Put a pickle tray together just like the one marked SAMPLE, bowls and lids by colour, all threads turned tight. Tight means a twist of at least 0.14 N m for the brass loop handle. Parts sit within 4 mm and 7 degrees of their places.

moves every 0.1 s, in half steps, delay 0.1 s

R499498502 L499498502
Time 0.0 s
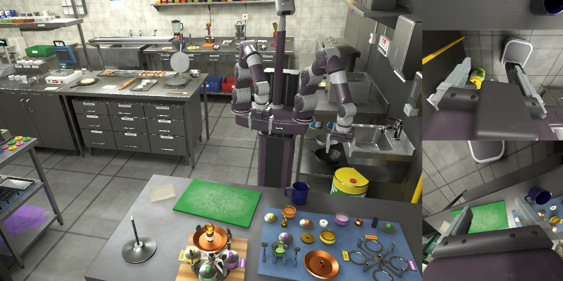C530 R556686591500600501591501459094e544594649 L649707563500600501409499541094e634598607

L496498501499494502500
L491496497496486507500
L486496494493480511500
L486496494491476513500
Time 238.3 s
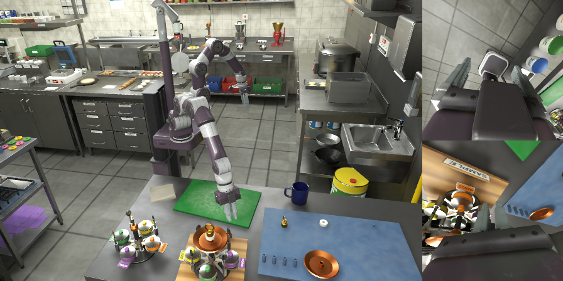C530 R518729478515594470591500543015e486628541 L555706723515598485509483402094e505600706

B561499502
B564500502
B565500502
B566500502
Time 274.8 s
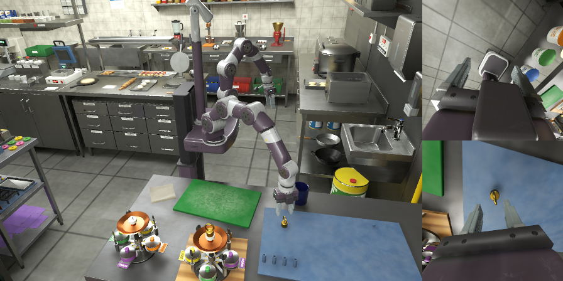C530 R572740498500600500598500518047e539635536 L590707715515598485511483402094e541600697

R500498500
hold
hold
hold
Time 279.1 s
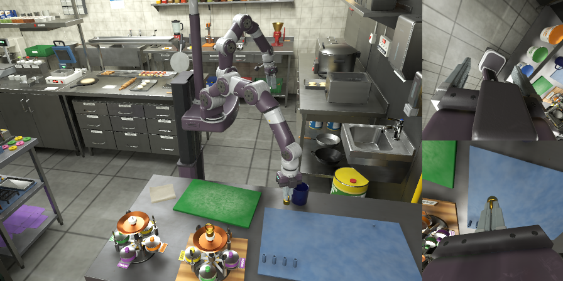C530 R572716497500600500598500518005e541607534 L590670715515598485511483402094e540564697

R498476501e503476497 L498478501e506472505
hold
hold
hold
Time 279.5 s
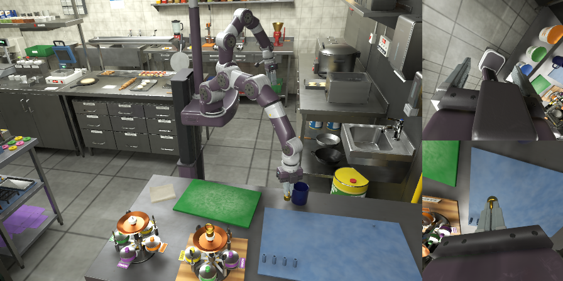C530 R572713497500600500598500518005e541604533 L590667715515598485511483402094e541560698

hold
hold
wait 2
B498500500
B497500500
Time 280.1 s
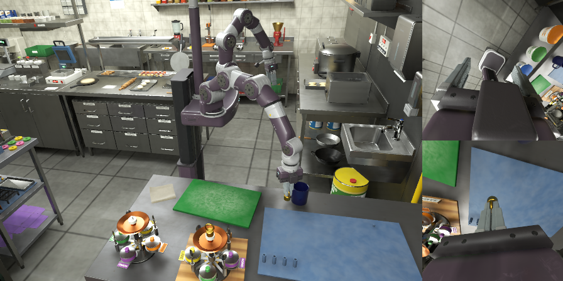C530 R572713497500600500598500518005e541604534 L590667715515598485511483402094e541560698

B496500500
B496500500
B495500500
B494500500
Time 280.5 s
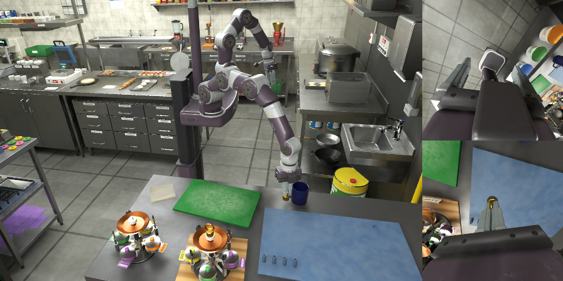C530 R570713498500600500598500518005e539604534 L589667715515598485511483402094e539560698

B493500500
B492500500
B492499500
B491499500
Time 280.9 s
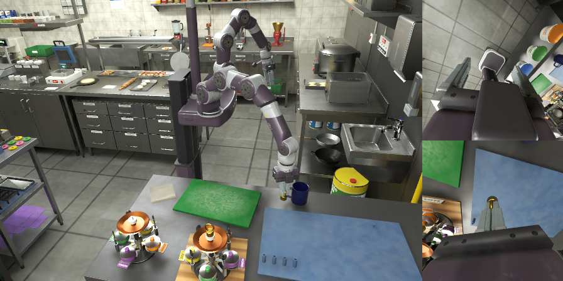C530 R568713498500600500598500519005e536604535 L586667716515598485511483402094e536560699

B491500500
B490500500
B490500500
B489500500
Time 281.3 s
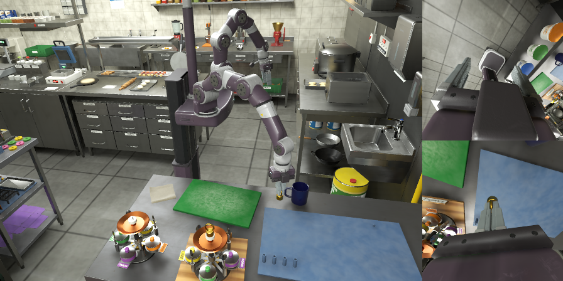C530 R564713499500600500598500518005e531604535 L582667716515598485511483402094e532560699

B489500500
B489499500
B489499500
B489500500
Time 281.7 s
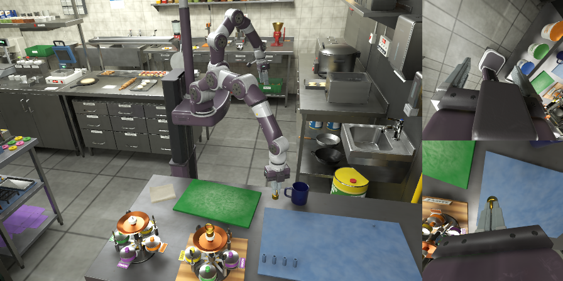C530 R559713500500600500598500518005e527604536 L577667717515598485511483402094e527560700

B490500500
B490500500
B490500500
B490500499
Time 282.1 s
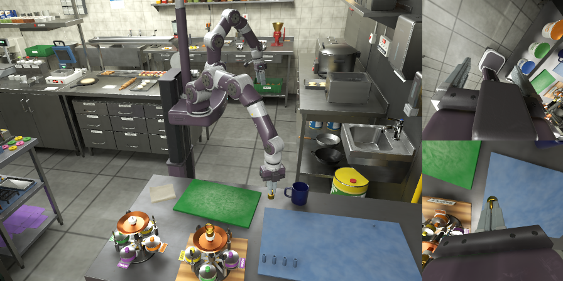C530 R555713501500600500598500518005e522604537 L573667718515598485511483402094e523560701

B491499500
L496498501 B492499500
B492500500
B493500500
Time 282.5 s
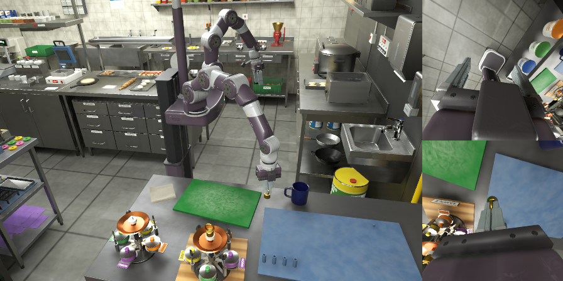C530 R550713502500600500598500518005e519604538 L569666719515598485511483402094e519560702

B494500500
B494500500
B495499500
B496499500
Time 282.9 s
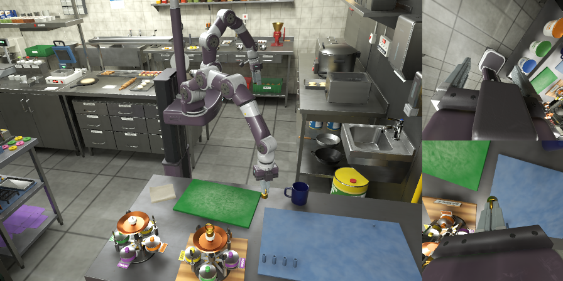C530 R548713502500600500598500518005e516604539 L567667720515598485511483402094e517560703

B497499500
B497499500
hold
hold
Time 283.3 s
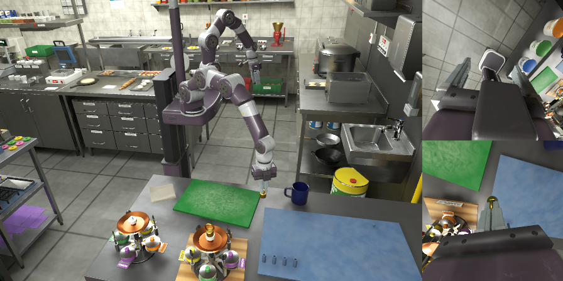C530 R547713503500600500598500518005e515604539 L565667720515598485510483402094e516560703

hold
B500500500
hold
hold
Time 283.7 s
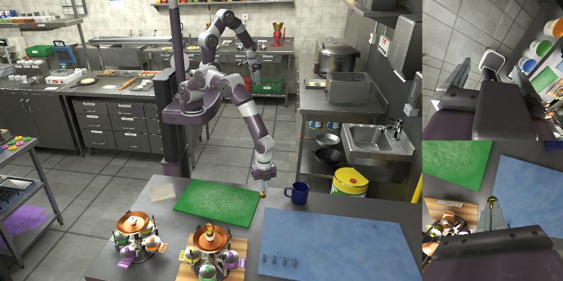C530 R547713503500600500598500518005e515604539 L565667720515598485510483402094e516560703

hold
hold
hold
hold
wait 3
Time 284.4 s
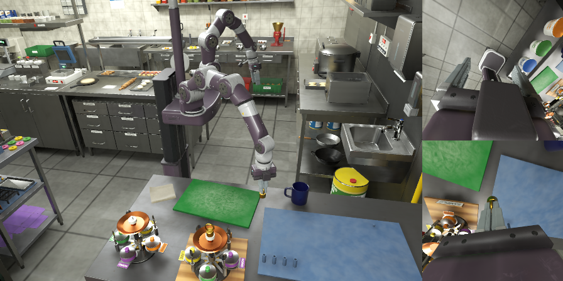C530 R547713503500600500598500518005e515604539 L565667720515598485510483402094e516560703

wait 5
R480496496500496500500
R457494490500492500500
R433492485500488500500
R414490478500482500500
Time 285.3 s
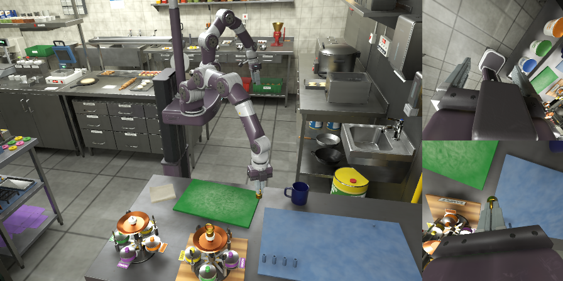C530 R539712501501600500597499524005e511601537 L565667720515598485510483402094e516560703

R401488475501478502500
R394484475501476502500
R393484476501472502500
R392484474499468502500
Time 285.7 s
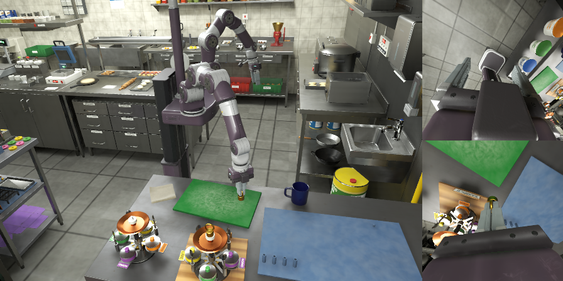C530 R517709496501600500591499541005e498596533 L565667720515598485510483402094e516560703

R396484475499466502500
R399484476501466502500
R401484475501464502500
R405484474499464502500
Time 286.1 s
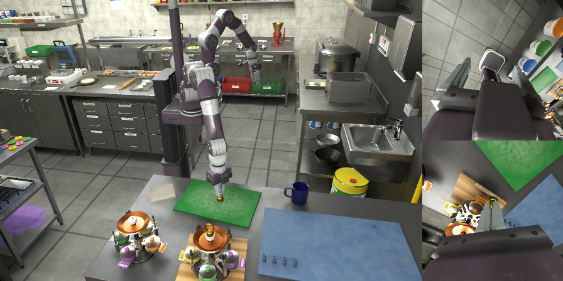C530 R496706491501600500577499563005e484593531 L565667720515598485510483402094e516560703

R407486476499464502500
R408486477501464502500
R408486477501464502500
R408488477499462502500
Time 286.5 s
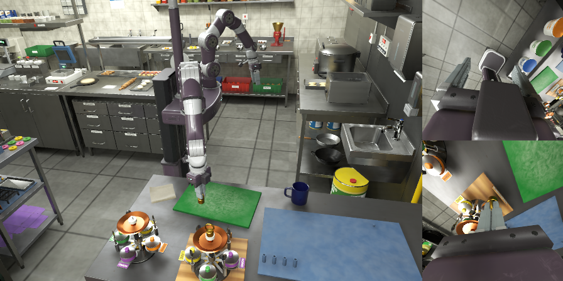C530 R476703486501600500558499582005e472592529 L565667720515598485510483402094e516560703

R408490477499462502500
R408490477500464500500
R405490476500464500500
R401494475499464502500
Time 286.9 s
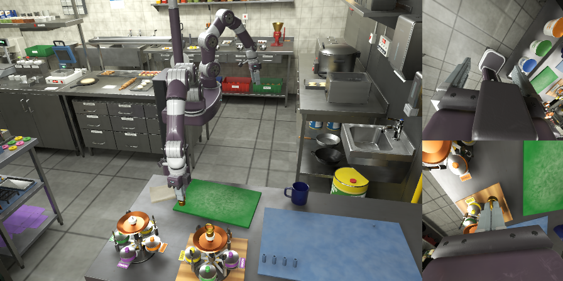C530 R457701481501600501533499594005e461593528 L565667720515598485510483402094e516560703

R398494474499464502500
R396496475501464502500
R394500473499466502500
R394502473499470502500
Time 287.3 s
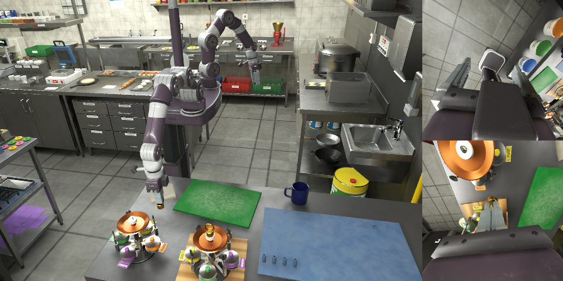C530 R435701476501600501507499600005e449599527 L565666720515598485510483402094e516560703

R403504477499474502500
R419506480498480501500
R439506483498486501500
R457506488501492502500
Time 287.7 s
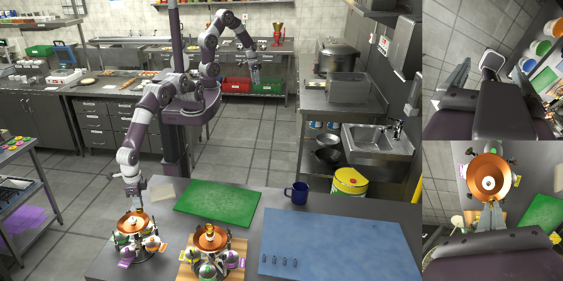C530 R417702472501600500492500600005e439608526 L565666720515598485510483402094e516560703

R477504494501496502500
R493500498
R500498500
hold
hold
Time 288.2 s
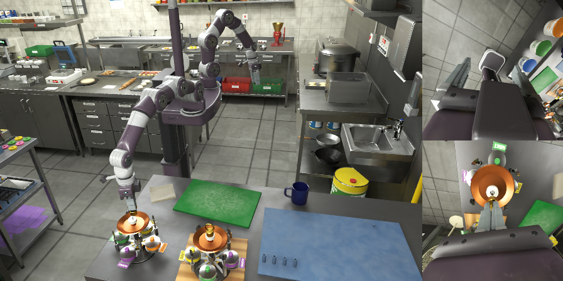C530 R414703471500600501490499600005e438610526 L565666720515598485510483402094e516560703

hold
hold
R500500500
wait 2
R500498500
hold
R496498501
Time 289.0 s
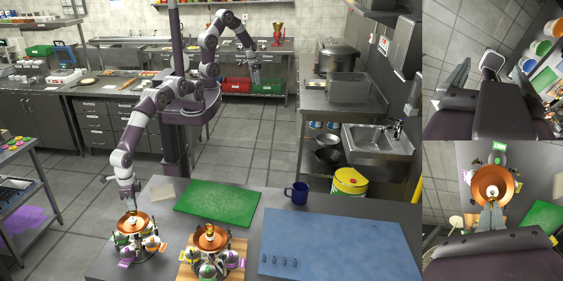C530 R415703471500600501490499600005e438610526 L565666720515598485510483402094e516560703

R488498502
R484502503
R484506503
R488508502
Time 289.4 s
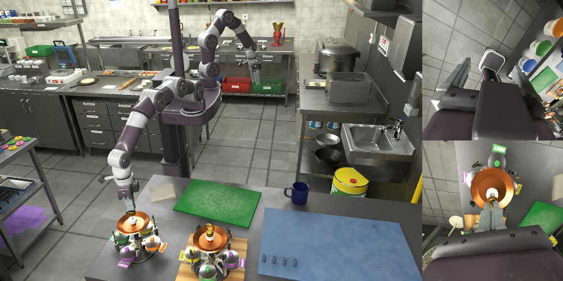C530 R412704471500600501490499599005e436612526 L565666720515598485510483402094e516560703

R494506500
R499508498
R500512500
R500512500
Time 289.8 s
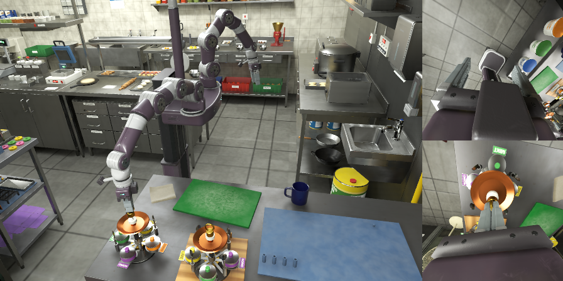C530 R411706471500600501490499600005e436614526 L565666720515598485510483402094e516560703

R500510500
R500506500
hold
hold
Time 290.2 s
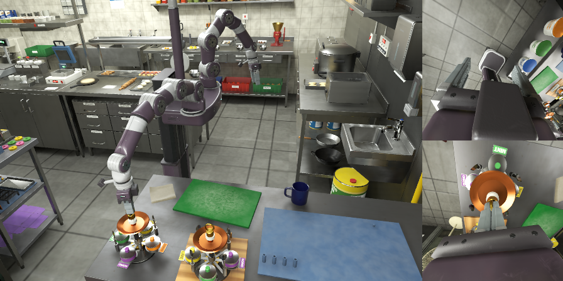C530 R411708471500600501490499600005e436615525 L565666720515598485510483402094e516560703

hold
R501502502
R501506502
R498506501
R500504500
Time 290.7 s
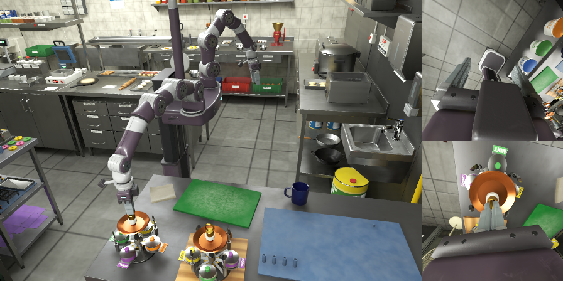C530 R411708471500600501490499600005e436616525 L565666720515598485510483402094e516560703

hold
hold
hold
R501504502500546500500
R501504502500592500500
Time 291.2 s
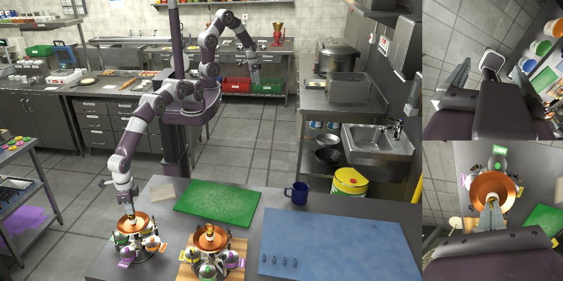C530 R411708471500600501494500600005e436616525 L565666720515598485510483402094e516560703

R501504502500610500500
R501504502500612500500
R501504502500610500500
R501504504500612500500
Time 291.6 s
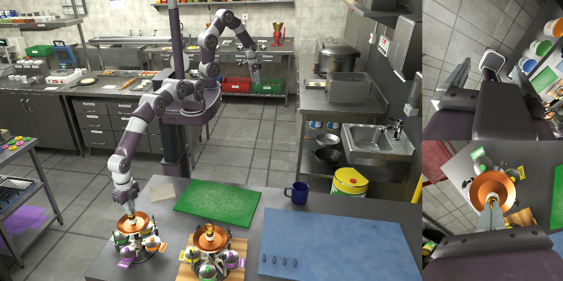C530 R411708471500600500568500573005e436616525 L565666720515598485510483402094e516560703

R501502504500612500500
R501502504500612500500
R503502503500612500500
R503502503500612500500
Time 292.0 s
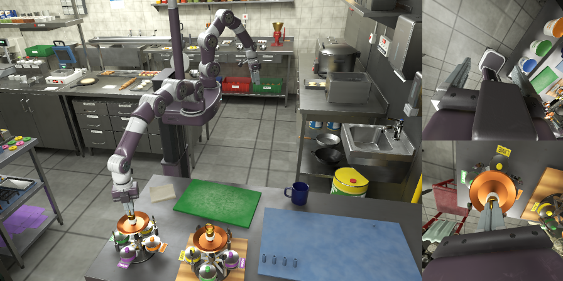C530 R411709471500600501600500499005e436616525 L565666720515598485510483402094e516560703

R503502503500612500500
R503502503500612500500
R503502503500614500500
R505502503500612500500
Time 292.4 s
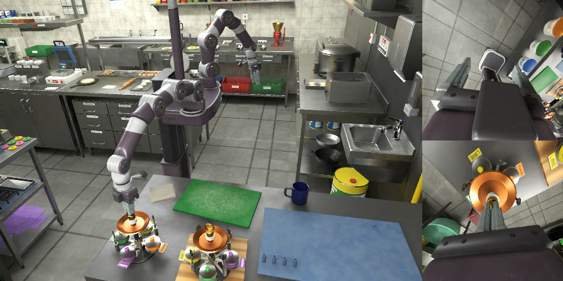C530 R411709471500600501567501426005e436617525 L565666720515598485510483402094e516560703

R505502503500612500500
R504502501500612500500
R504502501500612500500
R504502501500612500500
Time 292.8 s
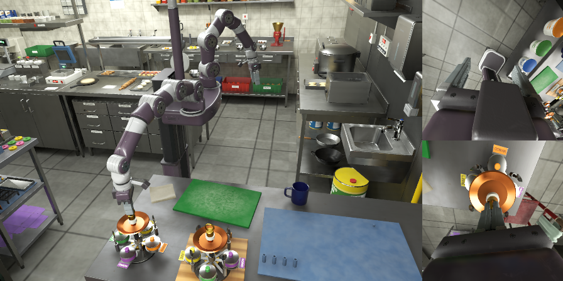C530 R411709471500600501490501401005e436617525 L565666720515598485510483402094e516560703

R504502501500612500500
R504502501500612500500
R504502499500612500500
R504502499500612500500
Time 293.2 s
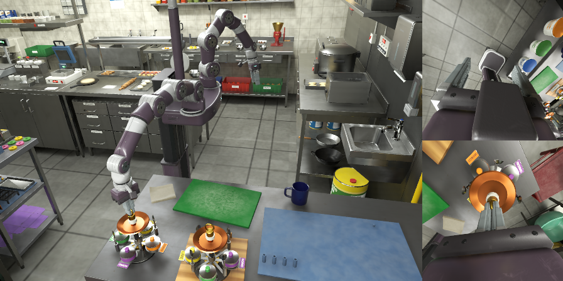C530 R411709471500600501420501441005e435617525 L565666720515598485510483402094e516560703

R504502499500612500500
R504502499500604500500
R502502499500566500500
hold
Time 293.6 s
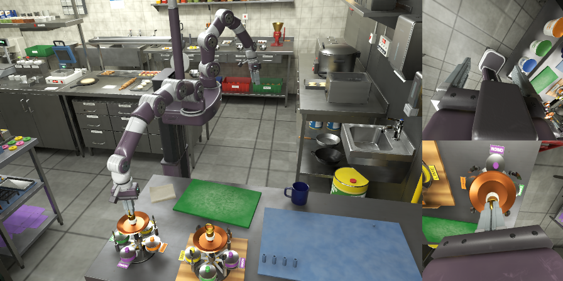C530 R411709472500600501401500513005e436616525 L565666720515598485510483402094e516560703

hold
hold
R502502499500500500540
R502502499500500500540
